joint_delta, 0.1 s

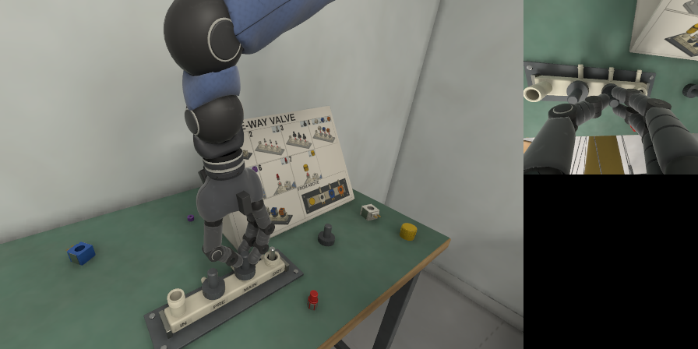R joints 105 22 -122 108 -68 7 -87, 685 -96 88, -5 -12 -99, -16 -98 13, 3, tips 0 -13 176, 15 11 178, -15 14 177. Torso joints 786. Base. Camera 412 152 439, 60 -66 -45, -73 -68 2

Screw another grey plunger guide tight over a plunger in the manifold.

R478525532490485512738497t500512495i500491496m500490496 T499 B500500500
